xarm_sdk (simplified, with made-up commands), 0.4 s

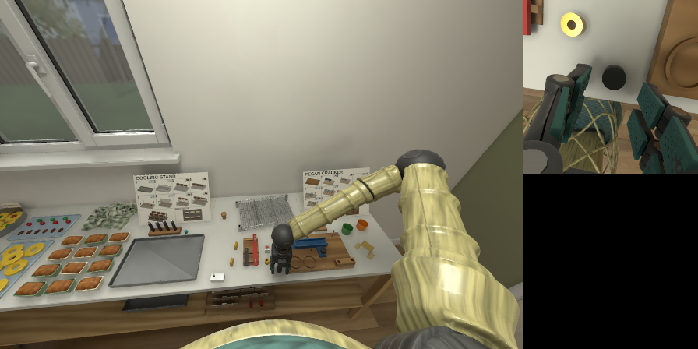R 471 -216 74, -1 0 -100, -33 -94 0, 49. Base. Camera 133 -26 868, 77 -24 -60, -30 -95 0
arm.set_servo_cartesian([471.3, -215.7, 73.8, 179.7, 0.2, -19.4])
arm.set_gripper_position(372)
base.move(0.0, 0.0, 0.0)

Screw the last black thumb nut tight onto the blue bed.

arm.set_servo_cartesian([482.7, -218.9, 45.5, 179.7, 0.2, -19.6])
arm.set_gripper_position(298)
